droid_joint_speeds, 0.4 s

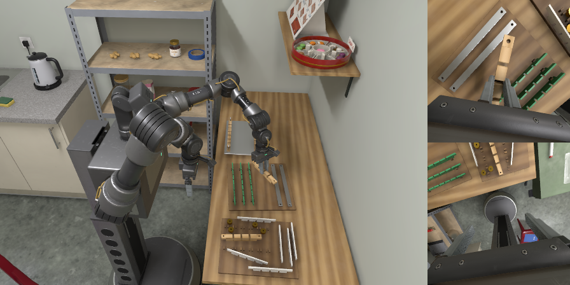R joints 154 2 -115 134 -29 32 -134, 289 -40 331, 0 0 -100, 0 -100 0, 110. L joints 102 37 -122 93 -50 8 -85, 591 272 108, 15 -20 -97, -79 -61 1, 19. Torso joints 742. Base. Camera 482 -855 1268, -10 75 -66, 99 12 -1

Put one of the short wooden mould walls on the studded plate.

[-0.01, -0.01, 0.00, 0.00, 0.00, -0.01, 0.00, 0.00, 0.10, 0.60, -0.11, 0.16, -0.04, -0.18, 0.25, 1.00, 0.003, 0.000, 0.000, 0.000]
